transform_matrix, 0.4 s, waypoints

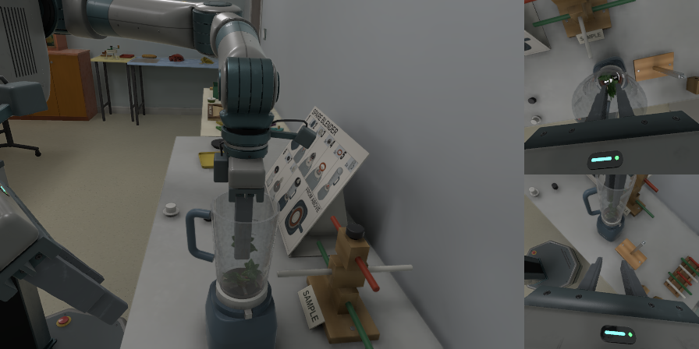R 512 -347 273, 28 42 -87, 83 -56 0, 44. L 626 -143 209, 0 1 -100, 24 -97 0, 20. Base. Camera 709 -596 550, -12 90 -42, 99 15 6
right matrix: 0.486 0.829 0.278 0.512 0.717 -0.560 0.415 -0.347 0.500 -0.002 -0.866 0.273; gripper: 0.044
left matrix: 0.972 0.237 0.003 0.626 0.237 -0.972 0.005 -0.143 0.005 -0.004 -1.000 0.209; gripper: 0.020
base: 0.000 0.000 0.000

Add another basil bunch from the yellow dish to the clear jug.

right matrix: 0.485 0.829 0.278 0.512 0.718 -0.559 0.415 -0.347 0.500 -0.002 -0.866 0.273
left matrix: 0.972 0.237 0.007 0.626 0.237 -0.972 0.004 -0.142 0.007 -0.003 -1.000 0.193; gripper: 0.018
